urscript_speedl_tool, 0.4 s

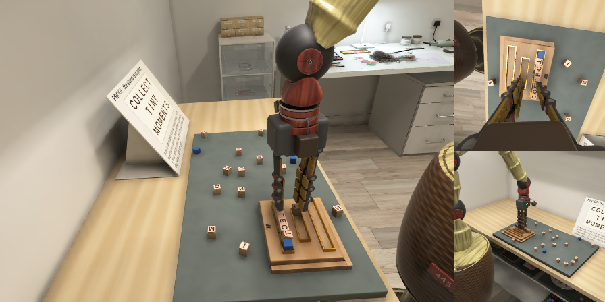R 108 376 419, 0 100 1, -98 0 -21, 32. Camera 472, -2 53 85, 100 5 0

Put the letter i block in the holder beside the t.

speedl(in_tool([0.058, 0.155, -0.002, 0.02, 0.00, -1.31]), a=5)
rq_move(193)
